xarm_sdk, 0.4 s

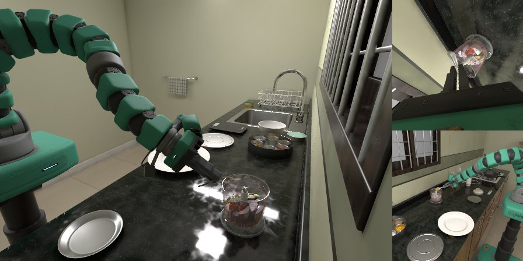R 682 194 153, 77 25 -59, -63 22 -74, 6. Camera 846 -184 417, -46 82 -34, 87 49 -1
arm.set_servo_cartesian([682.5, 193.9, 152.9, -128.2, 18.8, -86.6])
arm.set_gripper_position(49)

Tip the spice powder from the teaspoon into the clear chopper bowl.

arm.set_servo_cartesian([681.1, 195.2, 154.8, -116.3, 5.7, -80.5])
arm.set_gripper_position(0)
